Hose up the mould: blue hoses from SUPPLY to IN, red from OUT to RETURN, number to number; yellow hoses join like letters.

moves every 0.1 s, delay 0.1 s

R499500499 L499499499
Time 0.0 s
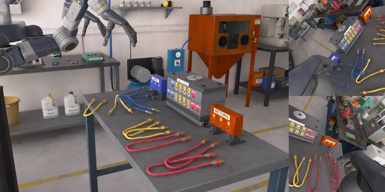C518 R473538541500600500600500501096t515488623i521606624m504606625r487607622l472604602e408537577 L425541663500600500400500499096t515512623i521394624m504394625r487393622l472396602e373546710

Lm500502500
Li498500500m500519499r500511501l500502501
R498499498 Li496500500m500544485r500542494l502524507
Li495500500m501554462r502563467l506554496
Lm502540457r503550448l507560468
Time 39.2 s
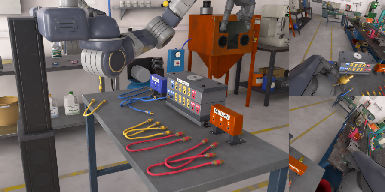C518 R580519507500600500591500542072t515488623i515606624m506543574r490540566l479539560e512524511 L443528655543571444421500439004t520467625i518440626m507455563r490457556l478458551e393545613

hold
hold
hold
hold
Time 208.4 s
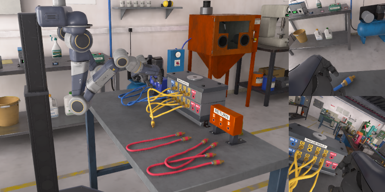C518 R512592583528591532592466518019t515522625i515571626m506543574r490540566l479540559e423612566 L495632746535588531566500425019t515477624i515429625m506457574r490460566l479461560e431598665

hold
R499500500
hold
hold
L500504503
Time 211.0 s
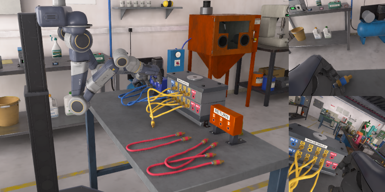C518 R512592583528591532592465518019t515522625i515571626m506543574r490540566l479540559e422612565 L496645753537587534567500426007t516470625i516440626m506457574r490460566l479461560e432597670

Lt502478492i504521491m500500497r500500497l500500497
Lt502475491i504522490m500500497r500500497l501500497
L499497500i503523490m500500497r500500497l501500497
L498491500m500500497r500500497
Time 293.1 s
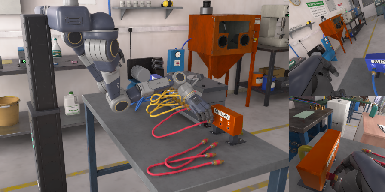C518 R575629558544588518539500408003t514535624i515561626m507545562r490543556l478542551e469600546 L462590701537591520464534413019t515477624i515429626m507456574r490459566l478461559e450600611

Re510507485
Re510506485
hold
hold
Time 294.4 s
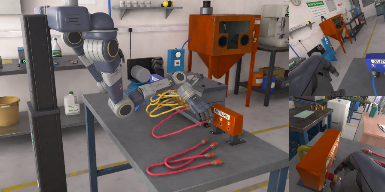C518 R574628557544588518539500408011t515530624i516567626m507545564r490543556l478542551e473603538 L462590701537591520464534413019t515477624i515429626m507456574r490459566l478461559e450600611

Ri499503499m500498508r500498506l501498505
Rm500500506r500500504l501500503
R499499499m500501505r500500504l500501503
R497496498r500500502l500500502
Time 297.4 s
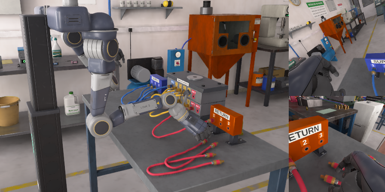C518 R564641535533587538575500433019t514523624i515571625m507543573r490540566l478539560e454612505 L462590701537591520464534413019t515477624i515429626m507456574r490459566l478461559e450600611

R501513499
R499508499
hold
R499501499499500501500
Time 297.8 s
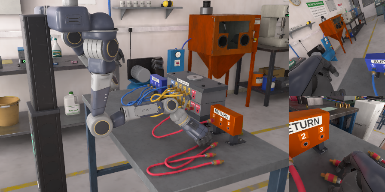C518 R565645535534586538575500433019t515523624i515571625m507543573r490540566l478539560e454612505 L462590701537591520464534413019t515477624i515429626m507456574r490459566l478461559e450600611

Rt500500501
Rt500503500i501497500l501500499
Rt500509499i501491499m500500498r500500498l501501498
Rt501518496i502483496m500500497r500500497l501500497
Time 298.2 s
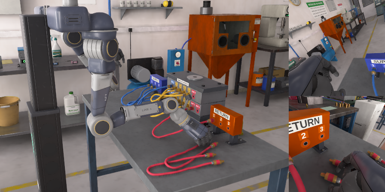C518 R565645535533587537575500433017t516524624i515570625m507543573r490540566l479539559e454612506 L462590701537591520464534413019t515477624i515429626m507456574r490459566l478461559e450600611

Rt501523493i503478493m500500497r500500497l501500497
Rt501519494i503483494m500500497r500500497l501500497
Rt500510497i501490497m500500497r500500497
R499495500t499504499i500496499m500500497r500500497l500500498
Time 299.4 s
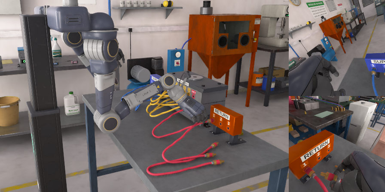C518 R562622546534587536567504426004t515533624i516561625m507544563r490541557l478541552e460611515 L462590701537591520464534413019t515477624i515429626m507456574r490459566l478461559e450600611

R485484548502512503500t502518494i503482493r499501499
R485488548503512503500t503520492i504480492r500501499
R486491546503511503500r500502499
R488502541502510503500t503522492i503479491
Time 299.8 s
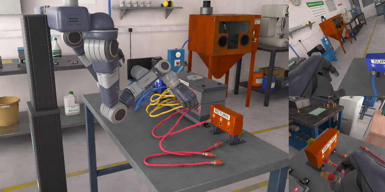C518 R556615567537587532552509415004t515534623i518561625m507544563r490542556l478542551e466607531 L462590701537591520464534413019t515477624i515429626m507456574r490459566l478461559e450600611

R490513534502508503500t503521493i501478491
R495520525502506502500t503514496i499485495m500501500
R501523518502504501500t505508498i499491497
R506522511
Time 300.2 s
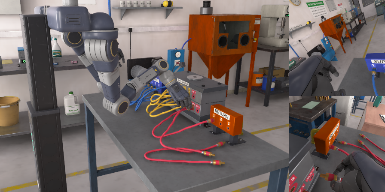C518 R552622581537588530542513410004t514534624i516561625m507545563r490543555l478542551e467603541 L462590701537591520464534413019t515477624i515429626m507456574r490459566l478461559e450600611

R508518505501501500500t504511496i501488496
R507513502t503514495i502486495e501498504
R505508501t502509497i501491497e500498504
hold
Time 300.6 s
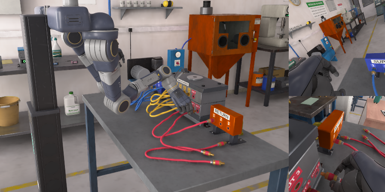C518 R556629584538587530540514410005t516534624i516561625m507545563r490543555l478542551e468602543 L462590701537591520464534413019t515477624i515429626m507456574r490459566l478461559e450600611

hold
Rt502509498
hold
hold
hold
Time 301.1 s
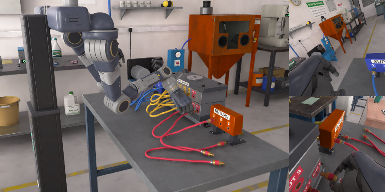C518 R556630585538587530540514410005t516533624i515561625m507545563r490543555l478542551e468602544 L462590701537591520464534413019t515477624i515429626m507456574r490459566l478461559e450600612

R501499500
R502498501
R502498501
R502499501
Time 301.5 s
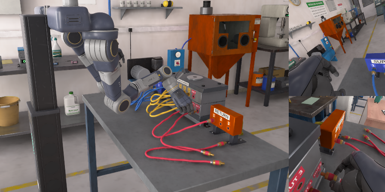C518 R557629585538587531540514410005t516533624i515561625m507545563r490543555l478542551e469601544 L462590701537591520464534413019t515477624i515429626m507456574r490459566l478461559e450600611

R504499501
R506499501
R504499501
hold
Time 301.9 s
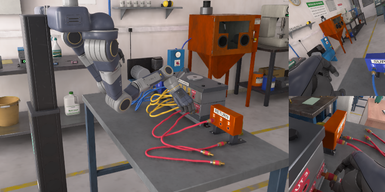C518 R559629586538588530540514410005t516533624i515561625m507545563r490543555l478542551e470600546 L462590701537591520464534413019t515477624i515429626m507456574r490459566l478461559e450600611

Rt504511496i502488496
Rt504514495i502486495
Rt504519493i503481492
R501498502500503500500t505528488i505472487r500500501
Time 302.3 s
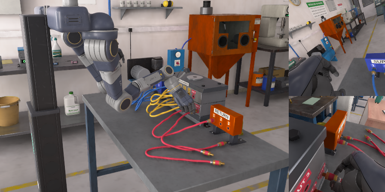C518 R559629586538588530540514410004t515534624i515561625m507545563r490543555l478542551e470600546 L462590701537591520464534413019t515477624i515429626m507456574r490459566l478461559e450600611

R503498504500505500500t506532485i507468484
R504498505500505500500
R504497506500505500500i506468483
R505497506500505500500r500500499
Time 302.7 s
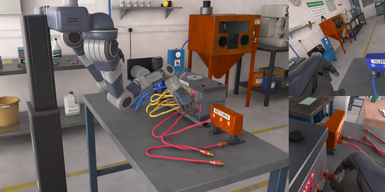C518 R560629587539588528535514407003t515535623i516561625m507545563r490543556l478542551e472598549 L462590701537591520464534413019t515477624i515429626m507456574r490459566l478461559e450600611

R506498506500505500500
R507498507501505500500
R508498508501505500500
R508497507t506530485
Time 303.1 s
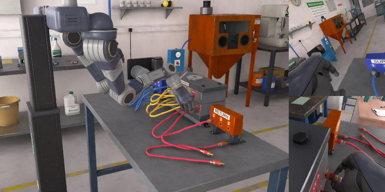C518 R560629588539589523527513405002t514536623i515562625m507545563r490543556l478542551e475594553 L461590700537591520464534413019t515477624i515429626m507456574r490459566l478461559e450600611

R507496507
R507498505501500499500
R506499504
R504500506
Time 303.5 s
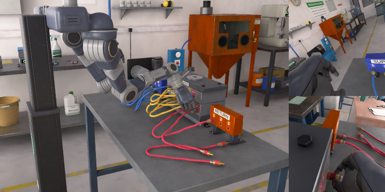C518 R562628589540589521523513404001t511538622i515564625m507545563r490543556l478542551e477592554 L462590700537591520464534413019t515477624i515429626m507456574r490459566l478461559e450600611

R503501508501500499500
R503499509
R504498509
R504498508502499499500
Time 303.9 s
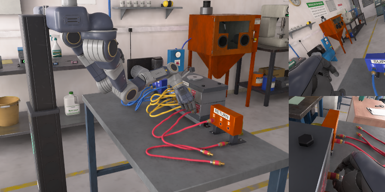C518 R562629589540589520521513403001t511540621i515565625m507545563r490543556l478542551e477591555 L462589700537591520464534413019t515477624i515429626m507456574r490459566l478461559e450600611

R504498506
Rt508526488
hold
hold
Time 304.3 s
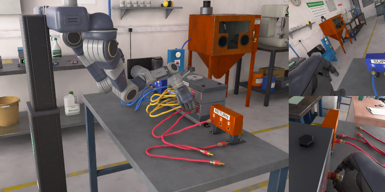C518 R562629589540589521521513403000t511540621i515565625m507545563r490543556l478542551e477591555 L462590700537591520464534413019t515477624i515429626m507456574r490459566l478461559e450600611

R502499503501496499500
R500499500501493499500
R499499499501492499500
R497499497501493499500
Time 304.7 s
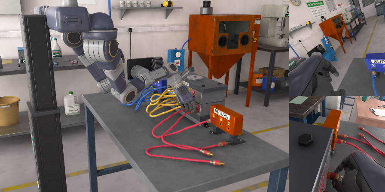C518 R561629589539589523526513404001t512539622i515565625m507545563r490543556l478542551e476593554 L462590701537591520464534413019t515477624i515429626m507456574r490459566l478461559e450600611

R497499498501495499500t506528485i507465483
R498499499
Rt504526487i506469486
Rt504530485i507466484
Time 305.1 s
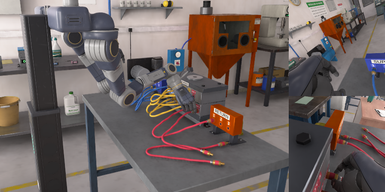C518 R561629588538589526532514406002t514538623i515563625m507545563r490543556l478542551e474596551 L462590701537591520464534413019t515477624i515429626m507456574r490459566l478461559e450600612

Rt503523490i505474490
Rt501508497i502491497
Rt500499500i500501500
Rt500498500i500502500
Rt500497500i500502500
Rt500496500i500503500
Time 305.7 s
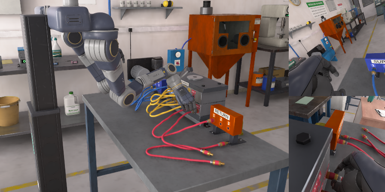C518 R561628589538589526532514406005t514536623i515566625m507545563r490543556l478542551e474596551 L462590701537591520464534413019t515477624i515429626m507456574r490459566l478461559e450600612

Rt501489501i500507500m500499505r500498504l500499504
Rt501490501m500498507l500499503
Rt501492501i500502500m499498507r500498507l501498506
Ri500498500m499500506r500500504l500499503
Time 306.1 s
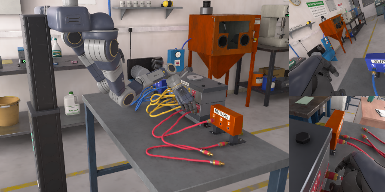C518 R560628589538589526532514406017t514527624i515573625m507544567r490542559l478541553e474596551 L462590701537591520464534413019t515477624i515429626m507456574r490459566l478461559e450600611

Rr500500504l500500503
R498496497m500500502l500500502
R495491495m500500502r500500502
R494483489
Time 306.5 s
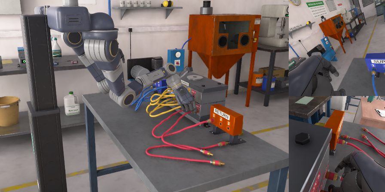C518 R560628588538589526532514406019t515523624i515571626m506544573r490541564l478540558e473596551 L462590701537591520464534413019t515477624i515429626m507456574r490459566l478461559e450600611

R495477481499500499500r500499501l501500501
R501474469498499499500r500499501
R508476459498498498500
R513488450498498498500
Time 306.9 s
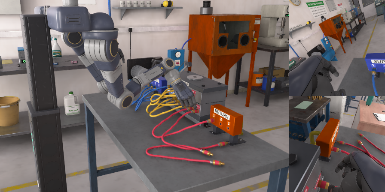C518 R559619580539589525533512406019t515523624i515571626m506543574r490540566l479539559e472598548 L462590701537591520464534413019t515477624i515429626m507456574r490459566l478461559e450600612

R515500445497498498500
R516507442497498497500
R517510441497498497500
R515513444497498497500
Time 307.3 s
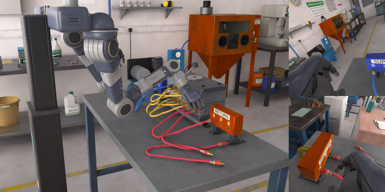C518 R566617557541588523536507407019t515523624i515571626m506543574r490540566l479540559e472604537 L462590701537591520464534413019t515477624i515429626m507456574r490459566l478461559e450600612

R513516449497498497500
R511522457498499497500
R509527466498499498500
R506524477
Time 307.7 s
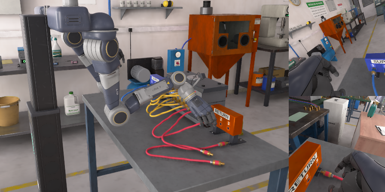C518 R572625534544587521539502408019t515523624i515571626m506543574r490540566l479540559e469609526 L462590701537591520464534413019t515477624i515429626m507456574r490459566l478461559e450600612

R503516486499500499500
R501507493
hold
hold
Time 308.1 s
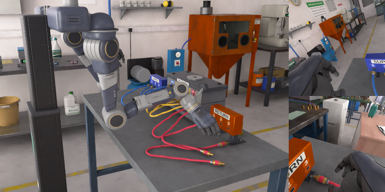C518 R574632527545587520540500408019t515523624i515571626m506543574r490540566l479540559e467610522 L462590701537591520464534413019t515477624i515429626m507456574r490459566l478461559e450600612

R502504500
R506510501
R510517501
R513521502
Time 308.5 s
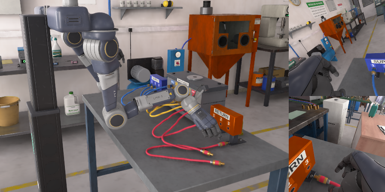C518 R576635528545587519540500408019t515523624i515571626m506543574r490540566l479540559e468610523 L462590701537591520464534413019t515477624i515429626m507456574r490459566l478461559e450600611

R513521503e508496510
R510518503
R506511502
R503506500
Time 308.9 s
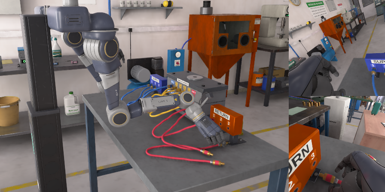C518 R582644529545587519540500408019t515523624i515571626m506543574r490540566l479540559e471608526 L462590701537591520464534413019t515477624i515429626m507456574r490459566l478461559e450600611

hold
R499501500
hold
hold
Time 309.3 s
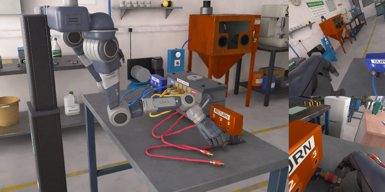C518 R582645529545587519540500408019t515524624i515571626m506543574r490540566l479540559e472608527 L462590701537591520464534413019t515477624i515429626m507456574r490459566l478461559e450600611

Rt500504500i500495500
hold
Ri500494500
Rt499504500i500494500
Ri500494499
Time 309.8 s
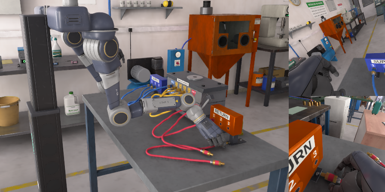C518 R582645529545587519540500408013t516527624i515567626m506543574r490540566l479540559e472608527 L462590701537591520464534413019t515477624i515429626m507456574r490459566l478461559e450600611

Rt499503500i500493499
Rt499504500i500494500
hold
Rt500502500i500501500
